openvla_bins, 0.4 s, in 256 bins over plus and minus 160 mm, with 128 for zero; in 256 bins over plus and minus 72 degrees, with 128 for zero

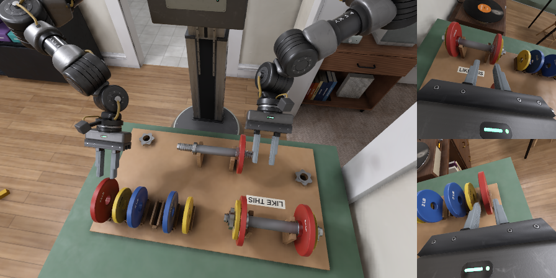R -286 96 607, -11 99 11, -99 -12 9, 29. L 142 52 557, -12 99 3, -99 -12 9, 31. Camera 1500, -1 -56 -83

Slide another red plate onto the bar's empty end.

125 155 131 128 128 128 67 128 128 128 128 128 128 72
